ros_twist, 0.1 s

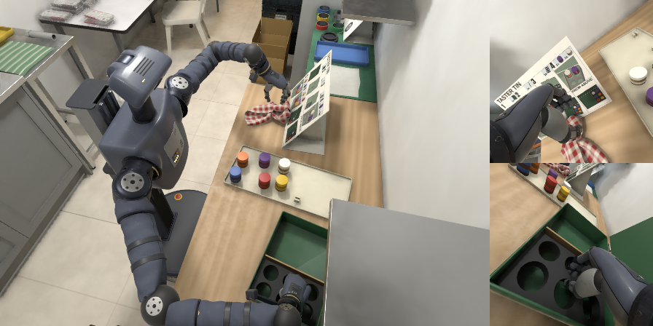R 571 -379 50, 0 3 -100, 31 95 3, 5, tips 15 37 124, 23 56 125, 6 57 125, -10 42 56, -22 41 51. L 450 329 205, 0 0 -100, -100 0 0, 40, tips 15 -19 124, 21 -74 125, 4 -75 125, -12 -75 122, -28 -77 109. Base. Camera 470 -594 1002, -10 58 -81, 99 16 0

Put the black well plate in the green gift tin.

right_twist: {linear: {x: 0.001, y: -0.001, z: -0.061}, angular: {x: 0.00, y: 0.00, z: 0.00}}
right_gripper: {position: 0.000}
right_thumb: {thumb_x: 0.000, thumb_y: 0.000, thumb_z: 0.000}
right_index: {index_x: 0.000, index_y: 0.000, index_z: 0.000}
right_middle: {middle_x: 0.000, middle_y: 0.000, middle_z: 0.000}
right_ring: {ring_x: 0.000, ring_y: 0.000, ring_z: 0.000}
right_little: {little_x: 0.000, little_y: 0.000, little_z: 0.000}
left_twist: {linear: {x: 0.000, y: 0.000, z: 0.000}, angular: {x: 0.00, y: 0.00, z: 0.00}}
left_gripper: {position: 0.040}
left_thumb: {thumb_x: 0.000, thumb_y: 0.000, thumb_z: 0.000}
left_index: {index_x: 0.000, index_y: 0.000, index_z: 0.000}
left_middle: {middle_x: 0.000, middle_y: 0.000, middle_z: 0.000}
left_ring: {ring_x: 0.000, ring_y: 0.000, ring_z: 0.000}
left_little: {little_x: 0.000, little_y: 0.000, little_z: 0.000}
cmd_vel: {linear: {x: 0.000, y: 0.000}, angular: {z: 0.00}}
